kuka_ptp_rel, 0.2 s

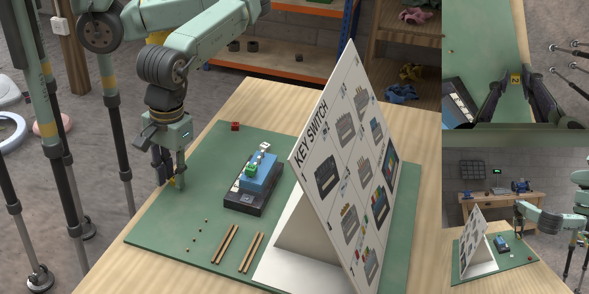R joints -21 103 86 120 77 86 3, 541 -270 34, 0 -1 -100, -98 22 0, 27. Torso joints 590. Base. Camera 916 -904 642, -31 74 -59, 92 39 -1

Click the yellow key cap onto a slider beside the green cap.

GRIP(0.2)
